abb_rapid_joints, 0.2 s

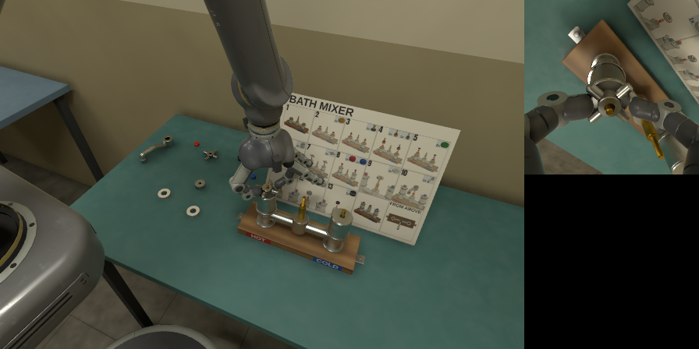R joints 24 35 7 122 -20 22 27, 496 -149 143, 6 -4 -100, 78 -62 7, 34, tips 0 -30 158, 30 123 158, 0 28 160, -30 120 161. Torso joints 907. Camera 72 -367 661, 62 34 -70, 49 -87 1
MoveAbsJ [24.4,35.3,6.7,122.4,-20.0,21.9,27.3], vmax, fine, tool0;
g_MoveTo 34.5;
Set_thumb [0.0,-30.1,157.6];
Set_index [30.3,123.0,158.3];
Set_middle [0.0,27.7,160.3];
Set_ring [-30.3,119.8,161.4];
Set_torso [907.2];

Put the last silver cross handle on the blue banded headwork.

g_MoveTo 34.9;
Set_thumb [0.0,-30.8,157.8];
Set_index [30.3,124.1,157.0];
Set_middle [0.0,28.1,160.2];
Set_ring [-30.3,124.8,157.4];
